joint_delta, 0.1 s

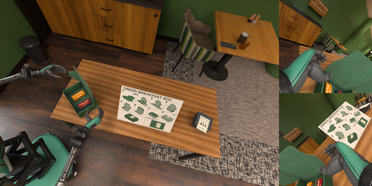R joints 28 52 -17 112 48 -28 89, 622 -193 179, 44 86 -26, 89 -46 -1, 48, tips 15 15 124, 21 79 126, 4 78 125, -13 79 122, -27 81 109. L joints 29 54 -19 113 43 -27 96, 622 192 181, 46 -85 -26, -88 -48 0, 48, tips 15 -15 125, 21 -79 125, 4 -78 125, -13 -79 121, -27 -81 109. Torso joints 182. Base. Camera 542 -604 1065, 39 29 -87, 71 -69 9

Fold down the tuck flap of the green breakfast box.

R493452529530371404568499t500500500i500501500m500501500r500500500l500500500 L541539497573452394501492t500492499i500504500m500502500r500504500l500504500
